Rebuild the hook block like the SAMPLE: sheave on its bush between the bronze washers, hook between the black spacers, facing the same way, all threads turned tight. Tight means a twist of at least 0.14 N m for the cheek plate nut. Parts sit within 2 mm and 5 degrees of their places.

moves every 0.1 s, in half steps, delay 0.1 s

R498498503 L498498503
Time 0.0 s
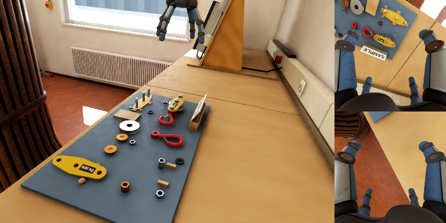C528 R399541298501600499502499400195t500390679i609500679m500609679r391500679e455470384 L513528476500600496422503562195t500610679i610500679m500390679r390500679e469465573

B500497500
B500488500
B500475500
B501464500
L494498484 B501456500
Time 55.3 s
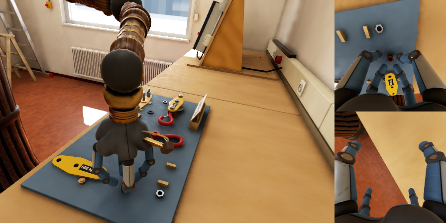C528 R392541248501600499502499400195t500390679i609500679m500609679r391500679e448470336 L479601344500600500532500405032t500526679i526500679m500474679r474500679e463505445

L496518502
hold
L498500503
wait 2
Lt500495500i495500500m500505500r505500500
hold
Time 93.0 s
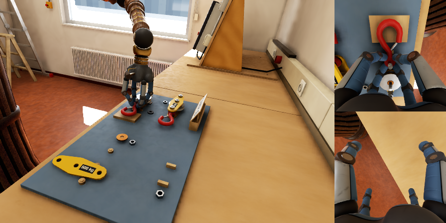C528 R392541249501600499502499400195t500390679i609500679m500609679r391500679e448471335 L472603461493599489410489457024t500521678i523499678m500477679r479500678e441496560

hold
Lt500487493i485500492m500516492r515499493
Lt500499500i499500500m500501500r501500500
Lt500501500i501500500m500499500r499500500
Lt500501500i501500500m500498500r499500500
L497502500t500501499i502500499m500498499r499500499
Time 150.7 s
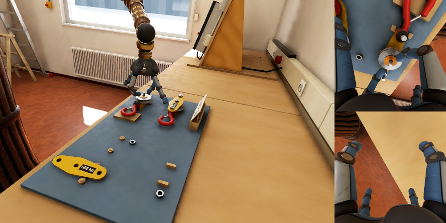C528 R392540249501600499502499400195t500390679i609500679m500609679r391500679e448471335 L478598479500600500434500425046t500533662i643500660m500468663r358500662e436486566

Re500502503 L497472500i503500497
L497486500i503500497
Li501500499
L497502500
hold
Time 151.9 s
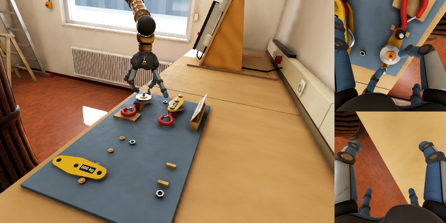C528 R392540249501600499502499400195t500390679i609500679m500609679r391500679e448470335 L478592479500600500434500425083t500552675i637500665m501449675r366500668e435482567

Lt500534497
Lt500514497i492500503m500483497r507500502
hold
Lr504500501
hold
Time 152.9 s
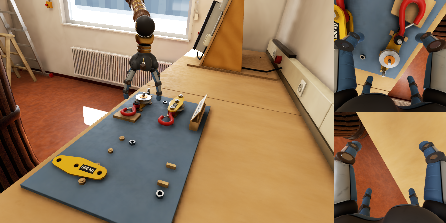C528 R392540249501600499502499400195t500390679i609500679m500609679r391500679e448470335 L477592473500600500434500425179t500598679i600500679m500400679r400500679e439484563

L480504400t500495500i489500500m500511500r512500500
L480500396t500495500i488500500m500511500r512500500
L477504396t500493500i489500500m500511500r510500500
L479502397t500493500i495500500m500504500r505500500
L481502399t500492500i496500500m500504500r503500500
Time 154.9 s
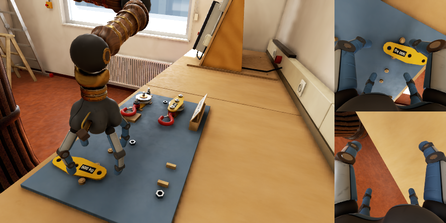C528 R392541248501600499502499400195t500390679i609500679m500609679r391500679e448470335 L458597360499600501434500425140t500580679i579500679m500420679r421500679e468502460

L484502415
L485500434
L491498454
L496498475
L499498492498500499500
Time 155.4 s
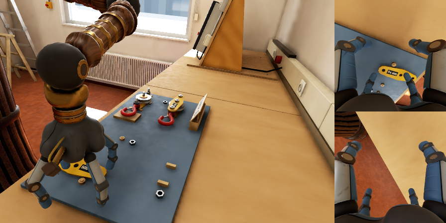C528 R392541248501600499502499400195t500390679i609500679m500609679r391500679e448470336 L454598338499600501434500425140t500580679i579500679m500420679r421500679e461504439

L499498502
hold
hold
hold
hold
hold
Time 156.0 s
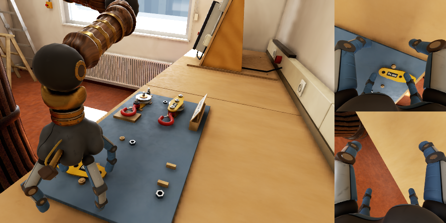C528 R392541248501600499502499400195t500390679i609500679m500609679r391500679e448470336 L454598336500600500434500425140t500580679i579500679m500420679r421500679e460504438

L499498504
hold
hold
hold
L495512504
L494528505
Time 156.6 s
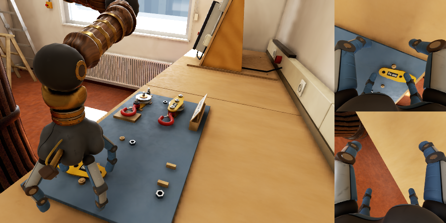C528 R392541248501600499502499400195t500390679i609500679m500609679r391500679e448470336 L454598337500600500434500425140t500580679i579500679m500420679r421500679e461504438

L494532505
L492528504
L487516505
L481504509
L478498511
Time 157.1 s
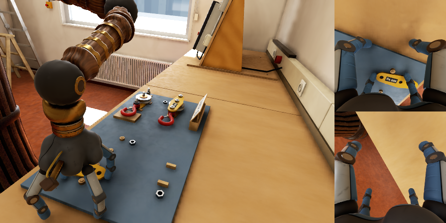C528 R392541248501600499502499400195t500390679i609500679m500609679r391500679e448470336 L452606337500600500434500425141t500580679i579500679m501420679r421500679e460508438

L478498511m498501500
L479498509m497501500
L477498508m497502500
L479496509m496502500
L479496509
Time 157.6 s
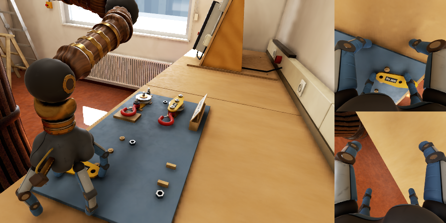C528 R392541248501600499502499400195t500390679i609500679m500609679r391500679e448470336 L447606339500600500434500425141t500580679i579500679m502419679r421500679e460508439

L479498509
L476500510m497502499
L479498509
L480498508m498502500
L485500507
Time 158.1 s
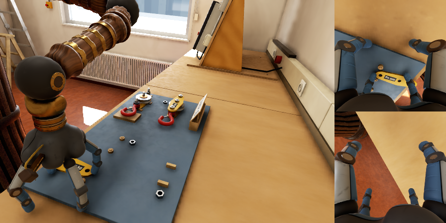C528 R392541248501600499502499400195t500390679i609500679m500609679r391500679e448470336 L442605341500600500434500425141t500580679i579500679m501419678r421500679e461507440

Lm497503500
Lm496503500
hold
Lm495503501
hold
L496494502t500497500i497500500m497505501r503500500
L496478502t500492500i492500500m498510500r508500500
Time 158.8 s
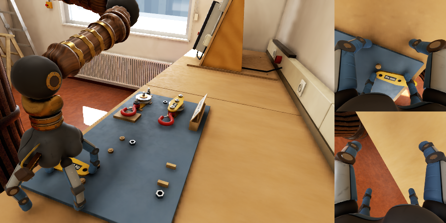C528 R392541248501600499502499400195t500390679i609500679m500609679r391500679e448470336 L440605342500600500434500425141t500580679i579500679m501420679r421500679e461507440

L497458505500496500500t500488500i488500500m499512500r512500500
L495448511500486500500t500490500i488500500m500511500r512500500e508484510
L493452517500476500500t500490500i488500500m501512500r512500500
L491472523500468500500t500489500i488500500m501512500r512500500
L489490526500462500500t500488500i488500500m500512500r512500500
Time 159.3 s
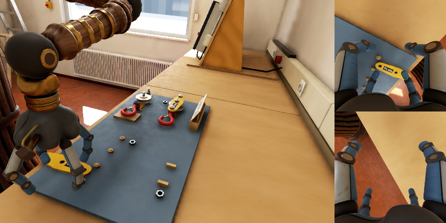C528 R392541248501600499502499400195t500390679i609500679m500609679r391500679e448471336 L439595344500600500444500417111t500566679i564500679m500435679r436500679e463503443

L488500528500462500500t500488500i488500500m500512500r512500500
L488500528500462500500t500496500i498500500m500502500r502500500
L488498528500462500500t500496499i494500499m500507499r506500499
L488498528500462500500t500498500i498500500m500503500r502500500
L488498528500462500500t500495500i495500500m500505500r505500500
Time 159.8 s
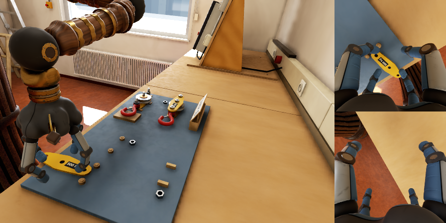C528 R392541248501600499502499400195t500390679i609500679m500609679r391500679e448471336 L436595351500600500478500402087t500553679i553500679m500447679r447500679e465504449

L489498526500462500500m500503500
L488498528500462500500i496500499m500505499r504500499
L488498528500462500500t500499500i499500500m500501500r502500500
L488500528500460500500r501500500
L488500528502462501500
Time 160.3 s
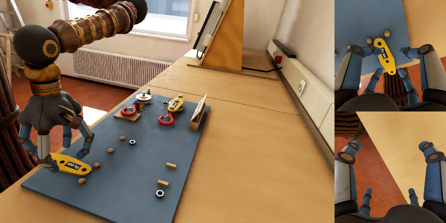C528 R392541248501600499502499400195t500390679i609500679m500609679r391500679e448471336 L433595358500600499516499401077t500549679i549500678m500452678r452500678e466505455

L489498526502466501500e502516518
L490498522500468500500e502514518
L491500516500476500500e500510510
L495498514500486500500e500508507
L497498508500492500500
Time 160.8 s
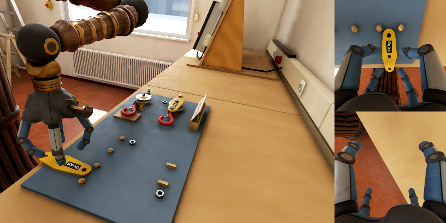C528 R392541248501600499502499400195t500390679i609500679m500609679r391500679e448470336 L431595364500600500543500410078t500549679i549500679m500451679r451500679e467508460

hold
hold
L498516503501504498500
L497534505
L497540505500504500500
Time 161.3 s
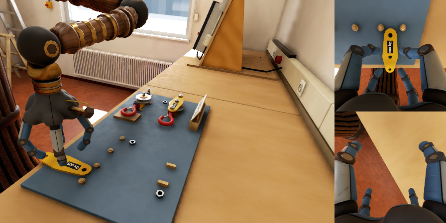C528 R392541248501600499502499400195t500390679i609500679m500609679r391500679e448471336 L431597364500600500544500410078t500549679i549500679m500451679r451500679e467509460

L498536503
L498526503
L498516503
L498508503
hold
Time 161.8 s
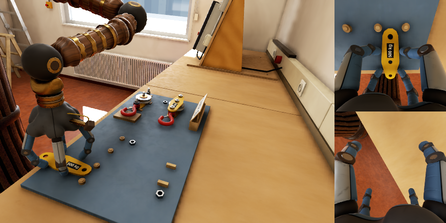C528 R392541248501600499502499400195t500390679i609500679m500609679r391500679e448471336 L431605364500600500543500410078t500549679i549500679m500451679r451500679e466514460

hold
Lt500498500i497500500m500503500r502500500
Lt500495500i495500500m500505500r504500500
Lr504500500
Lt500495500i495500500m500505500r504500500
Lt500495500i495500500m500505500r504500500
Li495500500m500505500r504500500
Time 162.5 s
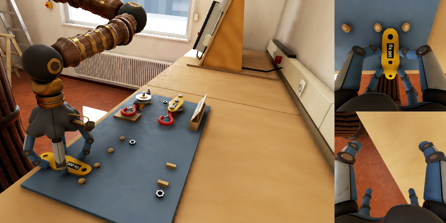C528 R392541248501600499502499400195t500390679i609500679m500609679r391500679e448471336 L431605364500600500543500410068t500544679i545500679m500456679r455500679e466514460

Lt500495500i495500500m500505500r504500500
Lt500495500i499500500m500506500r505500500
Lt500495500m500501500r500499500
Lt500498499i496500499m500504498r503500499
Lt500495498i491501497m499509496r508500497
Lt500492496i486501495m499515494r513500495
Lt500491496i485501494m499516494r515499495
hold
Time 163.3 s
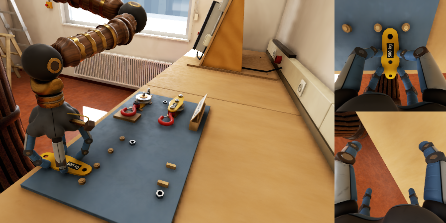C528 R392541248501600499502499400195t500390679i609500679m500609679r391500679e448471336 L431605364500600500543500410059t500539679i540498679m502460679r459502679e466514460

Lr514498495
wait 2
L499490502
L499476502
L498454503
L499438509500502500500
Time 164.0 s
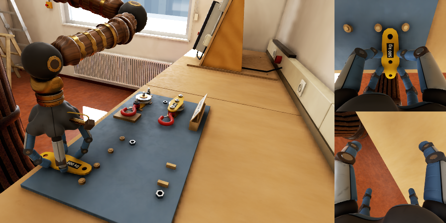C528 R392541248501600499502499400195t500390679i609500679m500609679r391500679e448471336 L431603364500600500543500410058t500539679i539496678m503461679r459503679e466513460

L509436533500514500500
L515448562500524500500
L525468583500532500500
L528488593502536501500
L528496596502536501500
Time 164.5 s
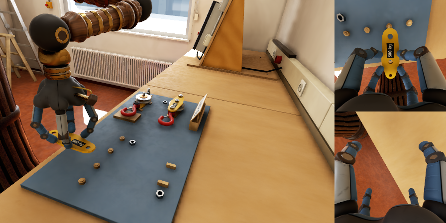C528 R392541248501600500502500400195t500390679i609500679m500609679r391500679e448470336 L434590376501600500528500404058t500539679i539496678m503461679r459503679e470503473

L527496594502536501500
L528494593500536500500e497482595
L526496592500536500500e493482597
L527496594502536501500e488478594
L528494596503536500500e483476593
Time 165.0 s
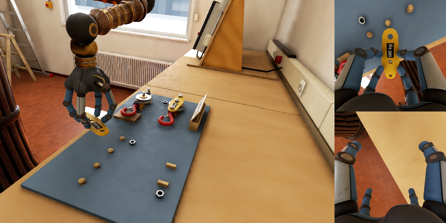C528 R392541248501600500502500400195t500390679i609500679m500609679r391500679e448471335 L442590401500600499492499400058t500539679i539496678m503461679r459503679e470498500

L527494594501536498500e478476594
L527496594500536500500e473470591
L528496593502536501500
L528496593502536501500
L528494593500536500500
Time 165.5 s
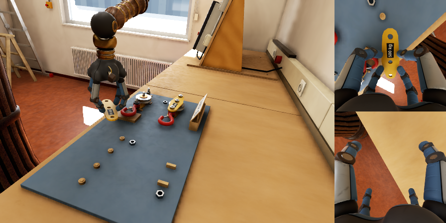C528 R392541249501600500502500400195t500390679i609500679m500609679r391500679e448471335 L451589427500600500458500409058t500539679i539496678m503461679r459503679e463490527

L527494594500536500500
L527496594500536500500
L528496593501536498500
L528496593503536500500
L526494592502536501500
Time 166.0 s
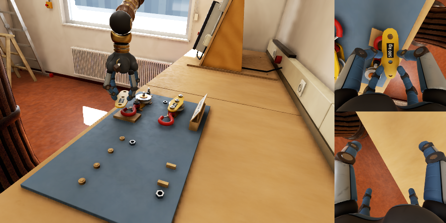C528 R392541249501600499502499400195t500390679i609500679m500609679r391500679e448471335 L459589453501600499429500429058t500539679i539496678m503461679r459503679e450480550

L525494583500532500500
L520496573500528500500
L515496555503522500500
L510496534501514498500
L504496515500506500500
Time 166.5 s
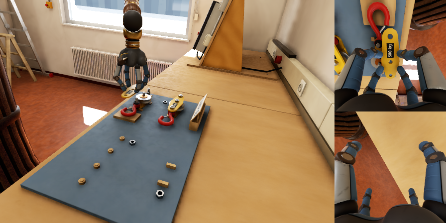C528 R392540249501600499502499400195t500390679i609500679m500609679r391500679e448471335 L466588474500600500412500453058t500539679i539496678m503461679r459503679e437473564

hold
hold
hold
L497496500
hold
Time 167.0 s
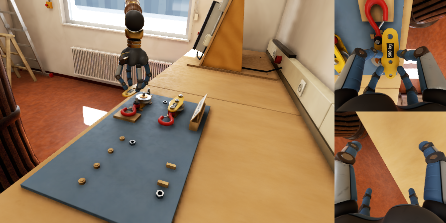C528 R392541249501600499502499400195t500390679i609500679m500609679r391500679e448471335 L466588476500600500411500455058t500539679i539496678m503461679r459503679e435472565

L497496498
hold
hold
L497498500500502500500
hold
L506496502
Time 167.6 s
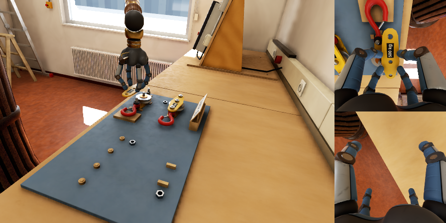C528 R392541249501600499502499400195t500390679i609500679m500609679r391500679e448471335 L466588476500600500410500455058t500539679i539496678m503461679r459503679e436472565

L519498504
L533500506
L543502508
L541502507500502500500
L528504505
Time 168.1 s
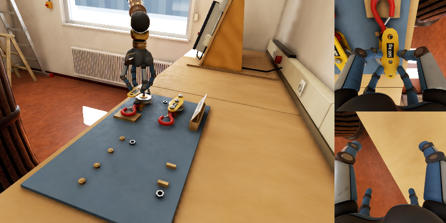C528 R392540249501600499502499400195t500390679i609500679m500609679r391500679e448471335 L473589477500600500410500456058t500539679i539496678m503461679r459503679e437473564

L513506502
L502508501500500497500
L497510500
L497510500
L497506500
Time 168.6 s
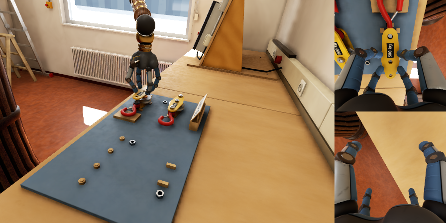C528 R392540249501600499502499400195t500390679i609500679m500609679r391500679e448471335 L478592478500600500410500457058t500539679i539496678m503461679r459503679e438475563

hold
hold
hold
L497504500
L497514500
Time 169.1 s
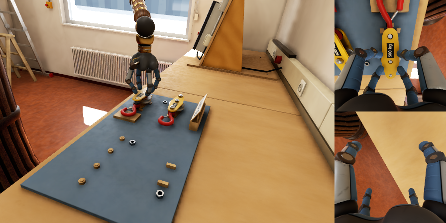C528 R392541249501600499502499400195t500390679i609500679m500609679r391500679e448471335 L478593478501600500410500457058t500539679i539496678m503461679r459503679e438476563

L497516500
L499510502
L497504500
hold
L497498500
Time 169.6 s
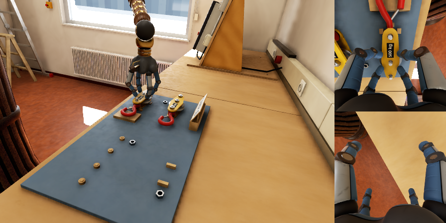C528 R392541249501600499502499400195t500390679i609500679m500609679r391500679e448471335 L478596478501600500410501457058t500539679i539496678m503461679r459504679e439478563

hold
L497500500m497513495r512496495
Lt500503499i500504499m497501498r501496498
Lt500524501i523504502m497477501r478496501
Lt500534501i538504501m497467501r463496500
Lt500532501i539502501m498461501r463498501
Lt500521499i525500499
Lr490500499
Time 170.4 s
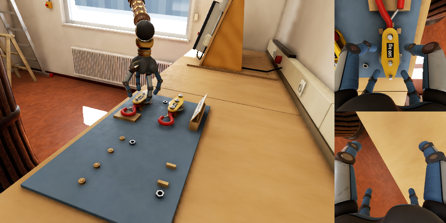C528 R392541249501600499502499400195t500390679i609500679m500609679r391500679e448471335 L478597478501600500410500456116t500569680i569500680m500434680r430500679e439478563

hold
hold
hold
L498496499
L498484499
L502470501
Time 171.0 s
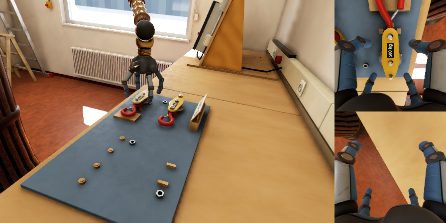C528 R392541249501600499502499400195t500390679i609500679m500609679r391500679e448471335 L478596478501600500410500457139t500579679i580500679m500420679r420500679e439478563

L520460507500496500500
L544460511500492500500e502488497
L572478519500486500500e512508489
L595500525502482501500
L605508525500480500500
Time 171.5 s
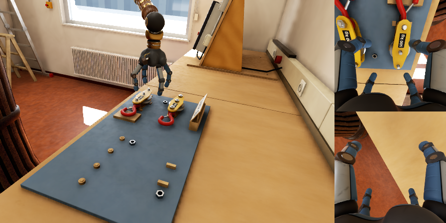C528 R392540249501600499502499400195t500390679i609500679m500609679r391500679e448470335 L490588481500600500414500449139t500579679i580500679m500420679r420500679e439474563

L605508525500480500500
L596510523500482500500
L579512519501484498500
L548520512502490497500
L520526507501496496500
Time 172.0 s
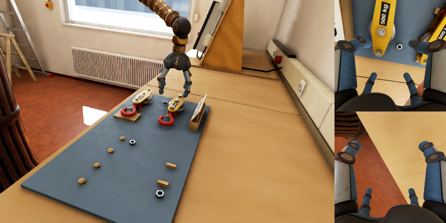C528 R392541249501600499502499400195t500390679i609500679m500609679r391500679e448470335 L516592487498600500424499435139t500579679i580500679m500420679r420500679e446481555

L504518501
hold
L497498500
hold
L497502500
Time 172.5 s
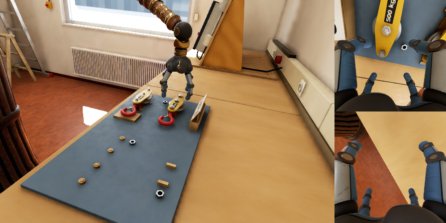C528 R392540249501600499502499400195t500390679i609500679m500609679r391500679e448470335 L518595488500600500424500435139t500579679i580500679m500420679r420500679e447484554

L497518500
L497536500
L496542502
L498536503500500500500
L501522508
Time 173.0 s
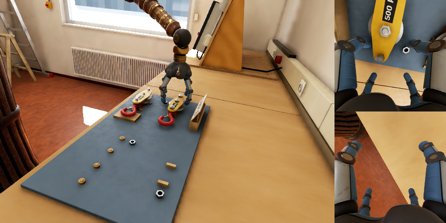C528 R392541249501600499502499400195t500390679i609500679m500609679r391500679e448470335 L518603488500600500424500435139t500579679i580500679m500420679r420500679e448488553

L504510515
L505502518
L505498521
L507498522
L508498520
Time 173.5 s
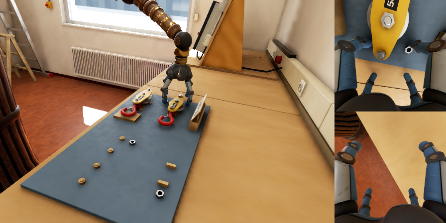C528 R392540249501600499502499400195t500390679i609500679m500609679r391500679e448470335 L520606493500600500424500435139t500579679i580500679m500420679r420500679e447490554

L506498519
L506498519
L502498511
L499498504
hold
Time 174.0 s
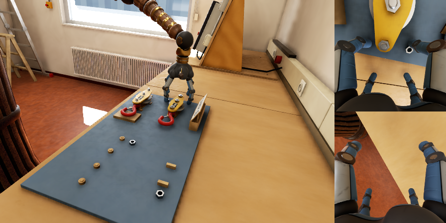C528 R392540249501600499502499400195t500390679i609500679m500609679r391500679e448470335 L522606497499600500424499435139t500579679i580500679m500420679r420500679e446490555

hold
hold
L498484499
L498468499
L497450500
L496440499
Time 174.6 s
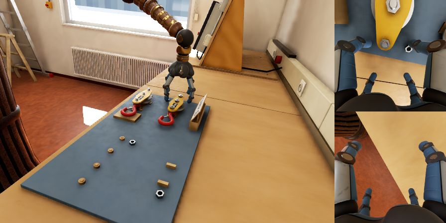C528 R392540249501600499502499400195t500390679i609500679m500609679r391500679e448470335 L522603497500600500424500435139t500579679i580500679m500420679r420500679e446488555

L498446499
L497460500
L498478499
hold
hold
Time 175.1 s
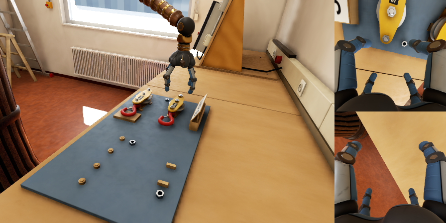C528 R392540249501600499502499400195t500390679i609500679m500609679r391500679e448470335 L522591497500600500424500435139t500579679i580500679m500420679r420500679e445481557

hold
hold
L497498500t500505501i510500500m500496501r491500501
Lt500512502i526500498m500486501r471500498
Lt500523502i548500490m500476501r456500492
Lt500521500i547500486m500475499r447500481
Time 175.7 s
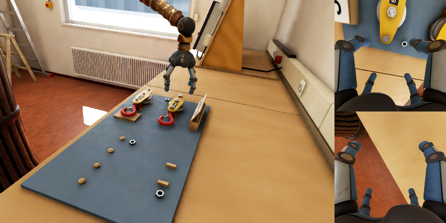C528 R392540249501600499502499400195t500390679i609500679m500609679r391500679e448470335 L522591497500600500424500435149t500585680i589500679m500416680r411500679e445481557

Lt500517498i535500485r465500485
Lt500509498i519500489r479500488
Lt500506499i511500492r490500492
Lt500502500i508500493m500499500
L497496500t500493500m500502500
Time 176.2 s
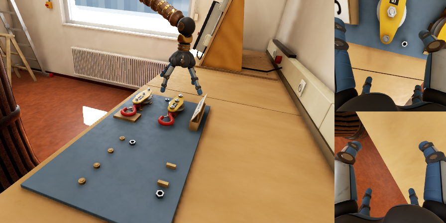C528 R392540249501600499502499400195t500390679i609500679m500609679r391500679e448470335 L522591497500600500424500435195t500610679i641500662m500391679r357500660e445481557

L497482500t500487500m500508500
L494472498500498500500t500488500m500511500
L482484490500488500500t500491500m500511500
L467506481500480500500t500494500m500511500
L458528476500474500500t500495500m500511500
